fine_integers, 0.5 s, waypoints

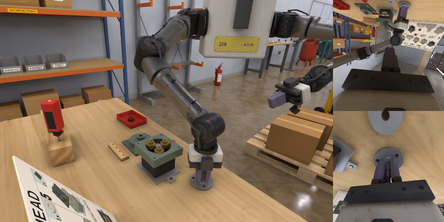R 583 -207 28, 0 0 -100, -2 100 0, 14. L 442 38 230, 23 -88 -43, 97 25 0, 0. Base. Camera 1073 -327 467, -91 0 -41, -1 100 2
58333,-20708,2789,-303,31395,24,1367,44213,3847,22993,12927,16703,-8183,0,0,0,0

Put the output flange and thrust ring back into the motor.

57371,-23072,13022,-299,31391,21,0,44210,3842,22995,12927,16704,-8185,21,13,14,0
